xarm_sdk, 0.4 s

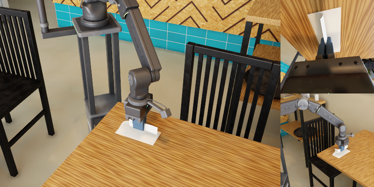R 581 3 773, 0 0 -100, 71 -70 0, 2. Camera 1362 -265 1469, -78 27 -57, 33 94 0
arm.set_servo_cartesian([580.7, 3.5, 773.4, -179.8, -0.1, 45.3])
arm.set_gripper_position(16)

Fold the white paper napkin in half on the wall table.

arm.set_servo_cartesian([583.9, 0.2, 760.1, -179.8, -0.1, 45.3])
arm.set_gripper_position(0)
